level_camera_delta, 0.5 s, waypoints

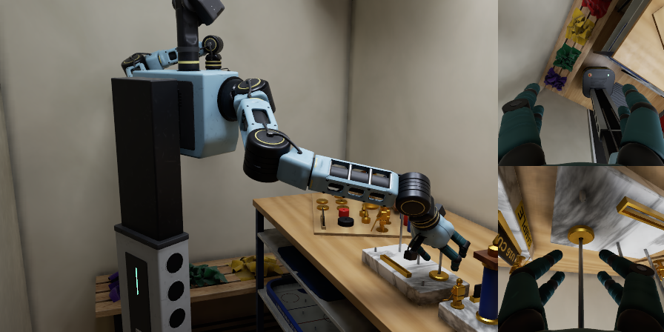R 435 445 985, 50 77 40, -62 0 78, 50, tips 19 -33 131, 19 33 131, -19 33 131, -19 -33 131. L -132 192 1774, 0 100 0, 73 0 -68, 112, tips 19 66 131, 19 -66 131, -19 -66 131, -19 66 131. Base. Camera 534, 0 23 97, 100 1 0

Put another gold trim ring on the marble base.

R503387558495465505501t500500500i500500500m500500500r500500500 L499500501500500500500 B500500500
